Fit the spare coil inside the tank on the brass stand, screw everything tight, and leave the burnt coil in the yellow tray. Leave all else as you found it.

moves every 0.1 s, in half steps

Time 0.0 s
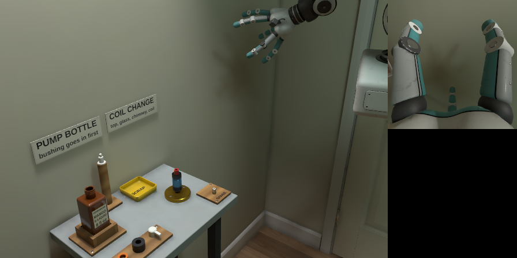C525 R548564557423550540519458589158t500410647i585472647m553573647r447573647l415472647e622448481

R502498499
hold
R498500496498500501500
R493502494496498502500
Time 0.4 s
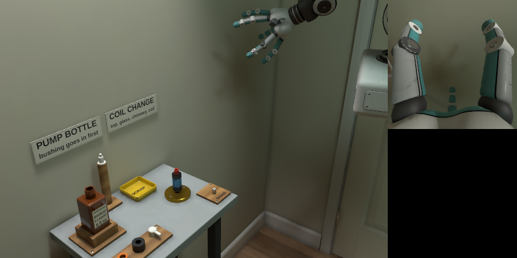C525 R548564556423550539519459589158t500410647i585472647m553573647r447573647l415472647e622448481

R489502490496496500500
R485504485494494501500
R480504478490492502500
R476506475487492501500
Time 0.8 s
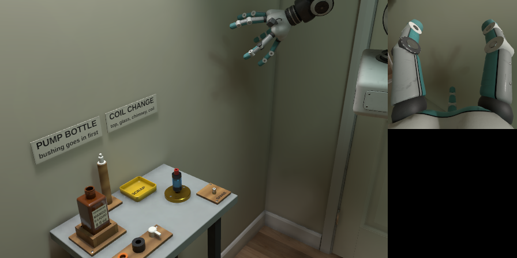C525 R544565552421552533515465592158t500410647i585472647m553573647r447573647l415472647e621449482

R472508471487492499500
R470510465485490500500
R467512460482488499500
R468514455480488498500
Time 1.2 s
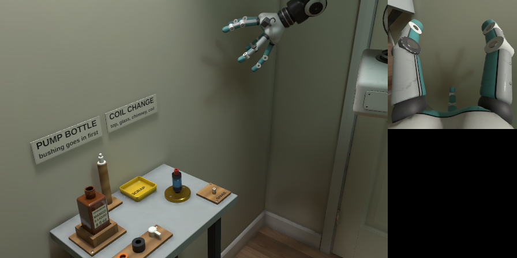C525 R536568544419556520507476597158t500410647i585472647m553573647r447573647l415472647e619449483

R466514451479486496500
R466516447478486494500
R468518442477486492500
R470518441478486490500
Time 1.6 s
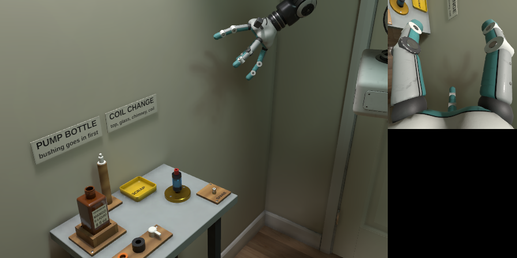C525 R529572531421562502497493600158t500410647i585472647m553573647r447573647l415472647e615450484

R471520438477486488500
R474522435476488484500
R479522435477488482500
R482524434479488481500
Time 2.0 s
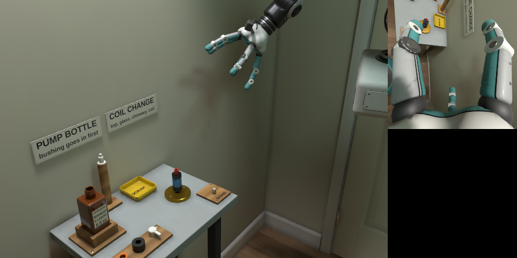C525 R523578516430570483488511599158t500410647i585472647m553573647r447573647l415472647e610451485

R485524435480488478500
R489526435482490477500
R493526438483492475500
R496526441486492473500
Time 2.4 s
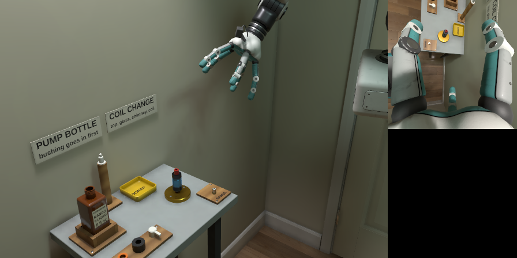C525 R521584502446578469484527595158t500410647i585472647m553573647r447573647l415472647e604453485

R498526444490494472500
R499526446493496473500
R500524450495496474500
R503524455499496472500
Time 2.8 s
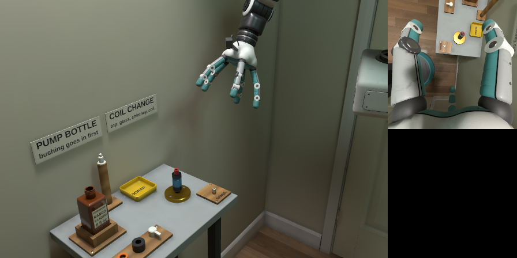C525 R521590490465586464488534593158t500410647i585472647m553573647r447573647l415472647e598455483

R502522460502498473500
R501522462504500474500
R501520467508500477500
R500518470508502479500
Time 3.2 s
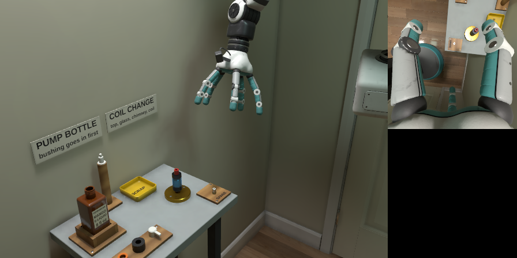C525 R521596482482593468493532595158t500410647i585472647m553573647r447573647l415472647e592457480

R499518472511502480500
R496516476513502484500
R497514477513502486500
R496512480512504488500
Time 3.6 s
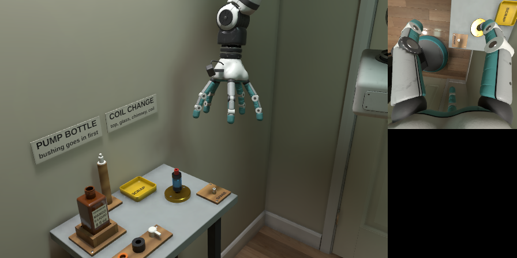C525 R520600477494597477499523597158t500410647i585472647m553573647r447573647l415472647e586459476

R492512482513504490500
R491510484514502492500
R491508484513502494500
R492506486514504496500
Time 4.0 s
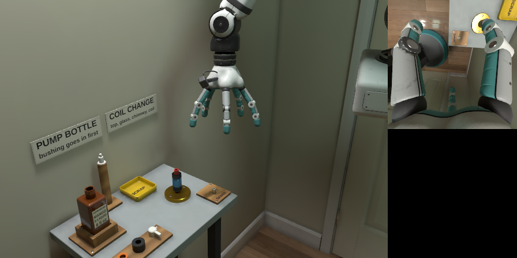C525 R518602473499599487502513599158t500410647i585472647m553573647r447573647l415472647e582461472

R490504487512504497500
R490504487510502498500
R493504488509502501500
R493502490509502501500
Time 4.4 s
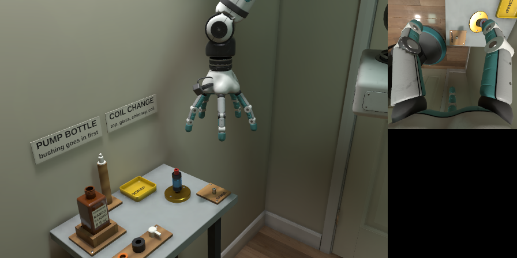C525 R515604470500600495504505600158t500410647i585472647m553573647r447573647l415472647e580462469

R495502493506502499500
R495502493504500500500
R496500495504500500500
R498498496504502500500
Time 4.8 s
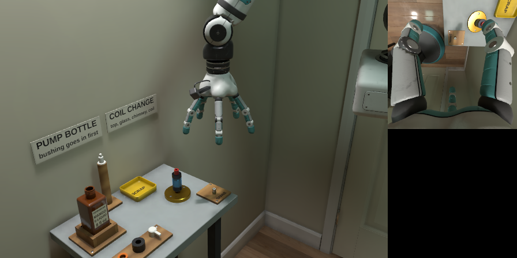C525 R513604469501600499505501600158t500410647i585472647m553573647r447573647l415472647e579463467

hold
hold
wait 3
R505496502
hold
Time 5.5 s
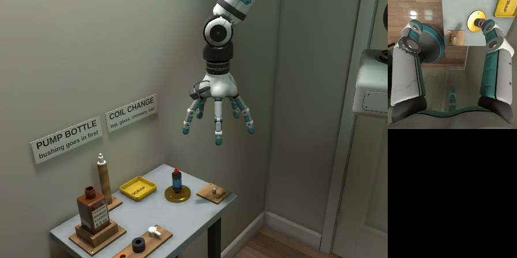C525 R513604469501600500506500600158t500410647i585472647m553573647r447573647l415472647e579463467

hold
hold
R498498501501512502500t500503500i497501500m498497500r502497500l503501500
R492498501501524502500t500505502i493502503m496494503r504494503l507502503
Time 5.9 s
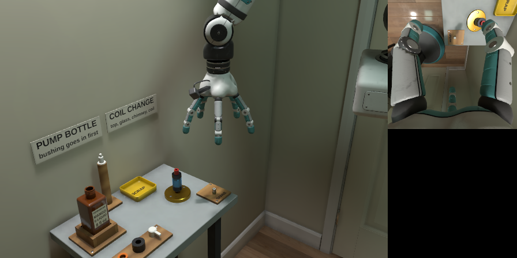C525 R513604469500600500509500600158t500411647i585472647m552572647r448572647l415472647e579463467

R487498501500528500500t500518505i474508506m484478506r516478506l526508506
R486498502500528500500t500501499i499500499m499499499r501499499l501500499
R483500501500528500500t500500498i502500497m501501497r499501497l498500497
R478500501498528501500t500499497i507498496m505506496r495506496l493498496
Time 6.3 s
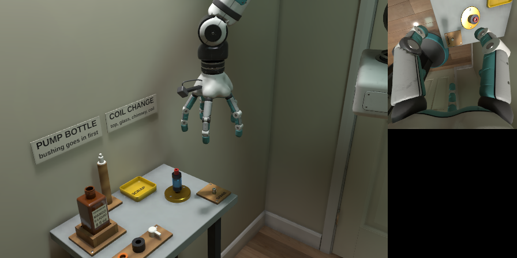C525 R509604469500600500530500595144t500418648i575475649m546564649r454564649l425475649e577464467

R473500503498528501500t500507499i498501498m499499498r501499498l502501498
R471502504500528500500t500509499i493502499m498497499r502497499l507502499
R468504503501528502500t500505499i491503499m496495499r504495499l509503499
R466504502501528502500t500504500i496501500m495494500r505494500l504501500
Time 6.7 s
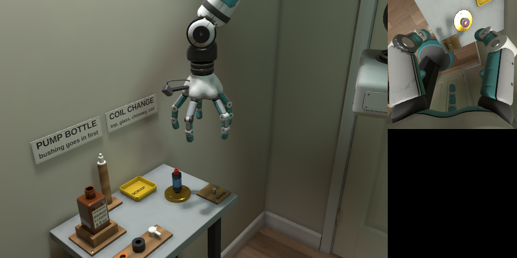C525 R502605469500600500550500586135t500426647i570477647m545562647r455562647l430477647e572468467

R466506502500528500500t500505500i496501500m494492500r506492500l504501500
R466510502500528500500t500507500i495502500m497495500r503495500l505502500
R466512502501528502500t500508500i493503500m497496500r503496500l507503500
R470514502501528502500t500507500i495502500m497495500r503495500l505502500
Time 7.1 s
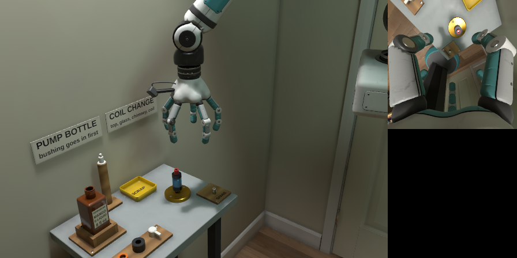C525 R494607470500600500568500573119t500433647i564479647m540555647r460555647l436479647e567473467

R472518501500528500500t500507500i495501500m497496500r503496500l505501500
R475522502498528501500t500506500i494502500m496495500r504495500l506502500
R479526502499528503500t500506500i492503500m496494500r504494500l508503500
R486526502501528502500t500506500i494502500m496495500r504495500l506502500
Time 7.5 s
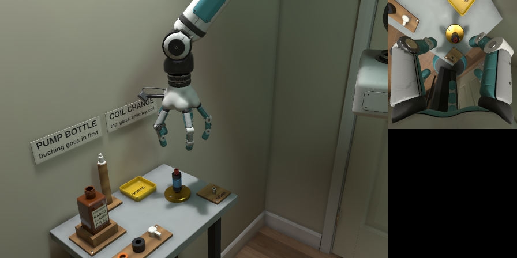C525 R488613470500600500582500557104t500441647i558481647m536549647r464549647l442481647e562479467

R492524501501528502500t500506500i494502500m496494500r504494500l506502500
R496520500500528500500i494502500m496495500r504495500l506502500
R498518501500528500500t500505500i492502500m495494500r505494500l508502500
R500514500501528502500t500506500i491503500l509503500
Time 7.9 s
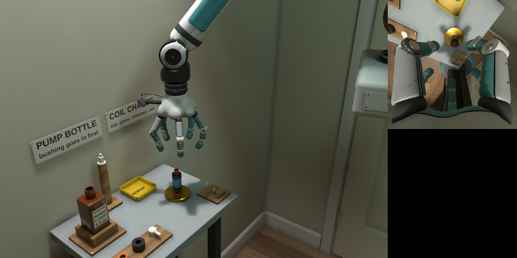C525 R486618470500600500593500537089t500448647i550484647m531543647r469543647l450484647e558483467

R503510501501528502500t500508500i490503500m496494500r504494500l510503500
R503508501498526501500t500505500i495502500l505502500
R503504501498516501500t500505500i495501500m497496500r503496500l505502500
Rt500504500m497496500r503496500
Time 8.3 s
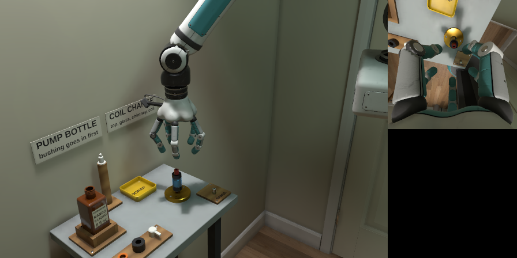C525 R486620470500600500598500520076t500455647i542486647m527537647r473537647l458487647e558484468

R503496501t500508498i489504497m493491497r507491497l511503497
Rt500501500i499501500m499499500r501499500l501500500
R501500502t500501500i500500501m499499500r501499500l500500501
R498516505t500503501i499500501m499498501r501498501l501500501
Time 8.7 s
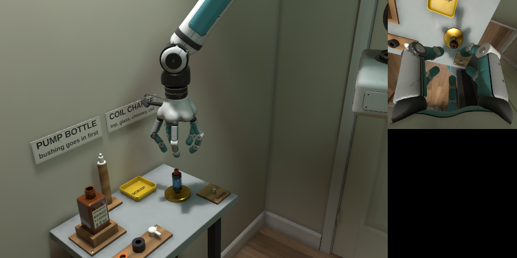C525 R486620470499600500598501520066t500459646i538488646m524533646r476533646l462488646e557484467

R494536507500502500500t500507500i494502500m496494500r504494500l506502500
R491560510t500510500i491503500m494491500r506491500l509503500
R490574511500502500500t500504499i494502498m497496499r503496499l506502498
R493570509500504500500t500509497i487504495m493490496r507490496l513504495
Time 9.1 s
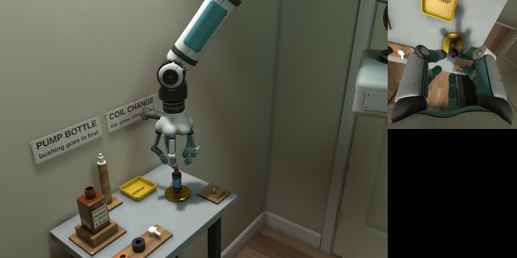C525 R483633472500600500598500519048t500468646i531490646m519526646r481526646l469490646e552494469

R498558505t500501500i499500500m500500501r500500501l501500500
R502542504501502502500t500502501i499500502m499499501r501499501l501500502
R503528501t500501502i501500503m500500502r500500502l499500503
R503512501t500503501i498501501m498497501r502497501l502501501
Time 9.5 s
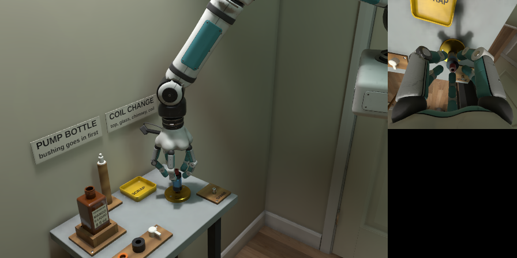C525 R483643472500600500599500517043t500471646i527491646m517524646r483524646l473491646e548501469

R503502501t500504500i496502500l504502500
Rt500505500i495502500m497496500r503496500l505502500
Rt500505500i495501500m497496500r503496500l505501500
Rt500505500i495501500m497496500r503496500l505501500
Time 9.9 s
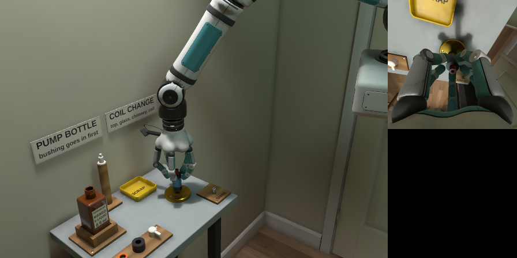C525 R483644472500600500599500517032t500477647i523493647m515520647r485520647l477493647e548502469

Rt500505500i495501500m497496500r503496500l505501500
Rt500505500i495502500m497495500r503496500l505502500
Rt500505500i495502500m499499500l505502500
R503498501500492500500t500499500i495502500r500500499l501500500
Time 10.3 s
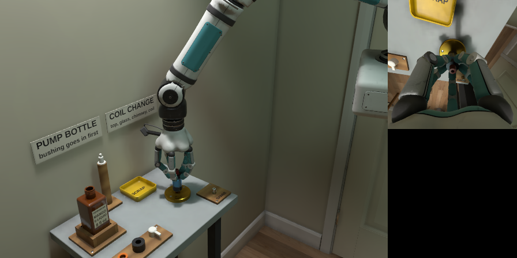C525 R483644472500600500599500517025t500481647i518494647m513517648r487517648l481494647e548502469

R503498501500456500500t500505497i493502496m494492495r506492495l508503496
R503498501500418500500t500511493i485504490m489484490r511485490l516505490
R503498501500400500500t500517491i478506485m485479486r516480486l523509485
R503498501500396500500i478505486m486481486l522511485
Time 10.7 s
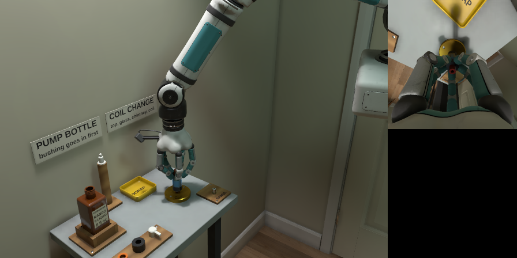C525 R483644472500600500577500564021t500483646i517496646m511515646r487515646l483492647e548502469

R503496501500396500500m487481487l521512486
R503496501500396500500i478504487
R501496502500394500500
R501496502500394500500
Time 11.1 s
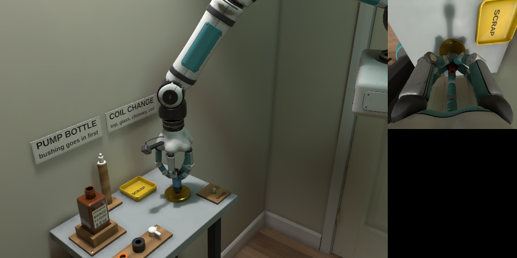C525 R483644472500600500508500600021t500483646i517496646m511515646r488515646l483492647e548502469

R502496504500396500500i478503486m487482487r516483486l520513485
R502496504501396502500
R500496504501396502500
R499496503500396500500
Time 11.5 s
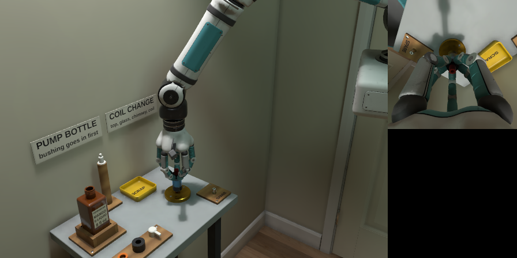C525 R483644472500600500434500575021t500483646i517495646m512515646r489515646l483493646e548502469

R499496503500396500500
R499496503500396500500
R499496503501396502500
R499496503501396502500m485483487r514482487l520513486
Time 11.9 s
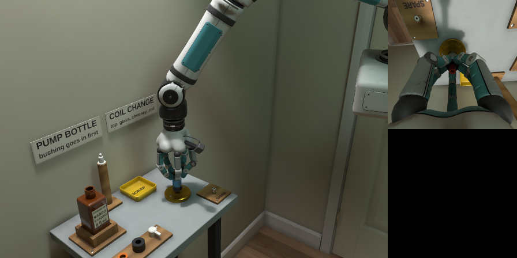C525 R483644472500600500400500506021t500483646i517495646m512514646r489515646l483493646e548502469

R499496503501396502500
R498496501500396500500
R498496501500396500500
R498496501501396502500
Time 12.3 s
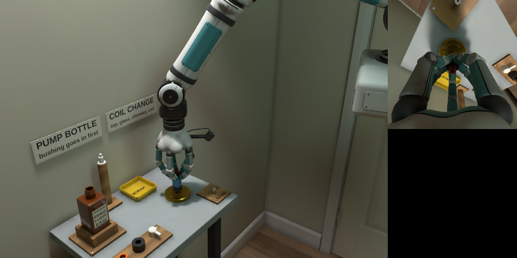C525 R483644472500600500426500433021t500483646i517495646m512514646r489515646l483493646e548502469

R498496501501396502500
R498496501501394502500i477503486m484484487
R498496501500394500500
R500496500500396500500
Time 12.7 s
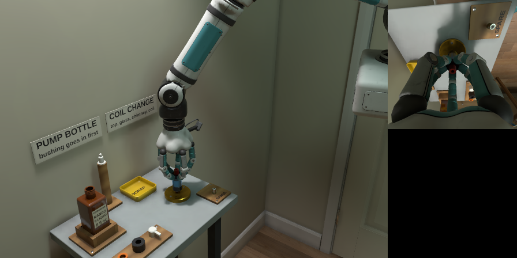C525 R483644473500600500496500400021t500483646i517495646m512515647r489516646l483494646e548502469

R500496500501396502500
R500496500501396502500
R500496500500396500500
R502496499500396500500
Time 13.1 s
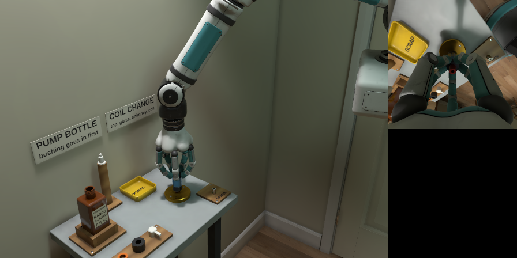C525 R483644473500600500568500427021t500483646i517495646m512515647r489516646l483494646e548502469

R502496499500396500500
R502496499500424500500
R503496501498466501500
hold
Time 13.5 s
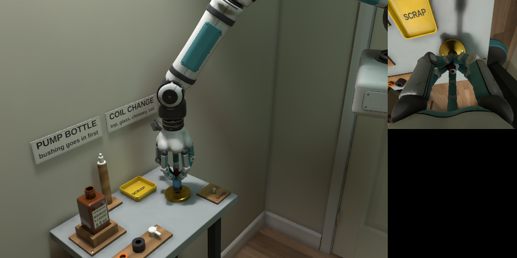C525 R483644472500600500596500473021t500483646i517495646m512515647r489516646l483494646e548502469

Rt500515491m483484487r513482487l520513486
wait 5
Rt500511494i483502490m488488491r510487491l515509490
Rt500503499i495500498m496496498r503496498l504503498
Rt500499500i501500500m500501500r500501500l499500500
R504496500501506502500
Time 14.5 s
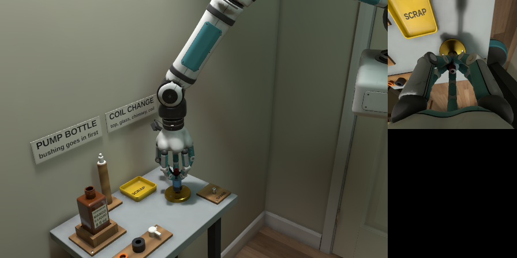C525 R483643472500600500596500473024t500482647i518495647m513516647r488517647l482493647e548502469

R503496501501544502500t500499499m500500499r500500499
R503496501500584500500i500499499m500501499r500500499l500500499
R503496501500600500500t500497499i502499499m501503499r498502499l497499499
R502498499500604500500t500494500i506498500m502505500r496504500l494498500
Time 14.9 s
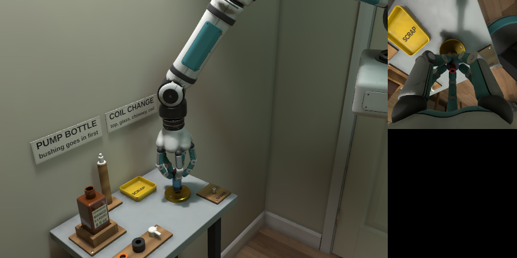C525 R483643473500600500570501429028t500480646i519494646m514518647r487518646l481493646e548501469

R502498499498604501500m502504500r496504500l495499500
R503498501498604501500m501502500r498502500
R503498501500604500500r501500500
R503498501500604500500r501499500
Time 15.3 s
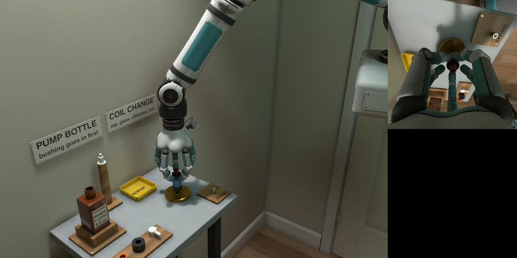C525 R483643472500600500498500400036t500474646i524492647m516521646r484521646l476492646e548501469

R503498501500604500500
R503496501500604500500
R503498501500604500500
R503498501498604501500
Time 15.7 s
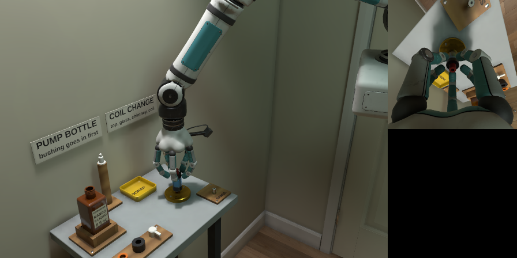C525 R483643472500600501427500431036t500474646i525492647m515521646r485521646l476492646e548501469

R503498501498604501500
R503496501500604500500
R503498501500604500500
R503498501500604500500
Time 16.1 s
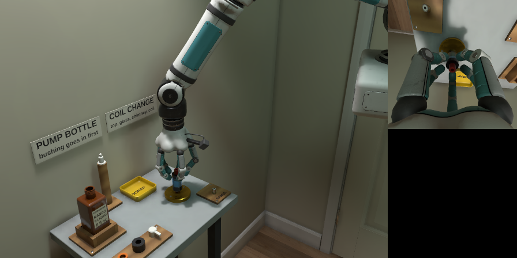C525 R483643472500600500400500504036t500474646i525492647m515521646r485521646l476492646e548501469

R503498501500604500500
R503498501501604502500
R503498501499604503500
R503496501498604501500
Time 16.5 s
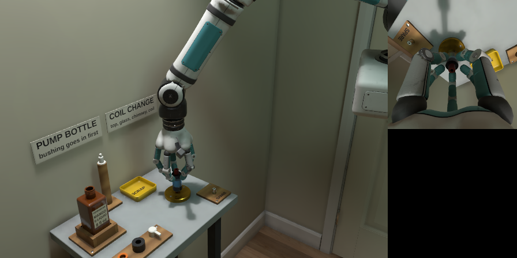C525 R483643472499600500432499574036t500474646i525492647m515521646r485521646l476492646e548501469

R503496501500606500500
R503498501500604500500
R503498501498604501500
R503498501498604501500
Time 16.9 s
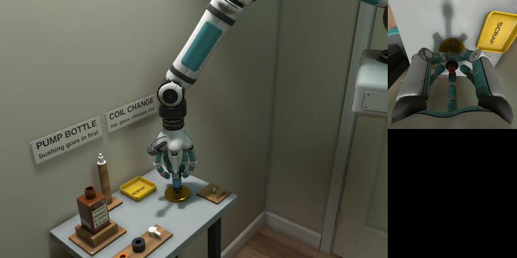C525 R483643472500600500506500600036t500474646i525492647m515521646r485521646l476492646e548501469

R503498501500604500500
R503498501500604500500
R502498499500604500500i499500500
R503498501500604500500t500503500i496501500m498497500r502497500l503501500
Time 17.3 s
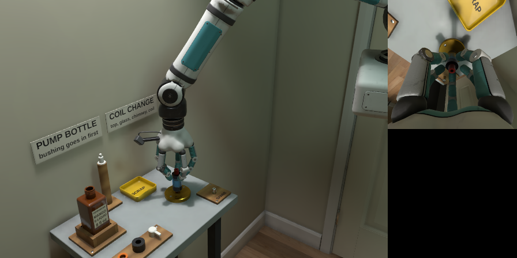C525 R483643472500600500575500566036t500474646i524492647m515521646r485521646l476492646e548502469

R503498501501604502500t500504500i495502500m497496500r503496500l504501500
R503498501501576502500t500504500i495502500
R502496499500534500500t500504500i495502500m497496500r503496500l504502500
Rt500504500i495502499m497496500r503496500l504502500
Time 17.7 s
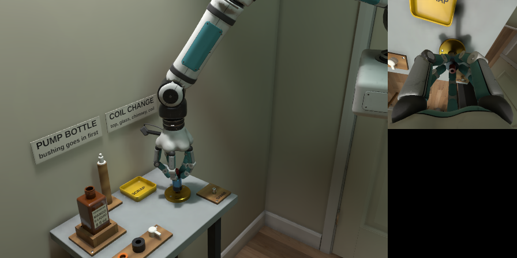C525 R483643472500600500598500517027t500479646i519494647m513517647r488517647l480493646e548501469

R503498501t500504500i494502500m499500500r500499500l504502500
Rt500500499i498500499m498498499r501498499l501500500
R503498501500472500500t500503498i494502496m496494496r504494496l505502497
R503498501500430500500t500506497i490503494m493490494r507489494l510503494
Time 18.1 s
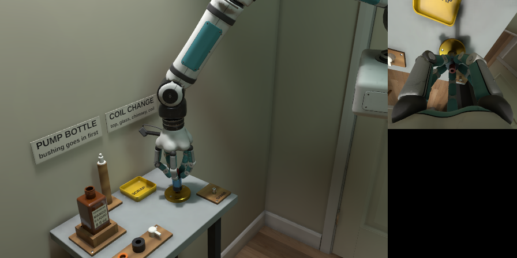C525 R483643472500600500595500533024t500480646i517495647m512516647r488516647l481493647e548501469

R503498501500404500500t500508496i487504493m492489493r509488493l512505493
R503498501500396500500
R503496501500396500500r508490494
R503496501500396500500m493490494l511506494
